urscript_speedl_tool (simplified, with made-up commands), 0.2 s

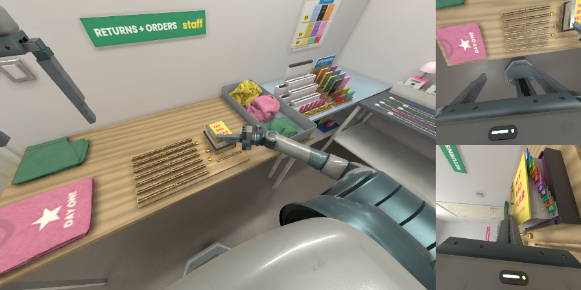R 8 544 534, -97 14 19, 13 99 -6, 2. L -326 184 211, 0 100 0, 89 0 46, 128. Base. Camera 1463, 0 75 66, 100 0 0

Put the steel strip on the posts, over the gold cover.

right: speedl(in_tool([-0.001, 0.001, -0.001, 0.00, 0.00, 0.00]), a=5)
right: rq_move(221)
left: speedl(in_tool([0.000, 0.000, 0.000, 0.00, 0.00, 0.00]), a=5)
left: rq_move(0)
set_base([0.000, 0.000, 0.00])
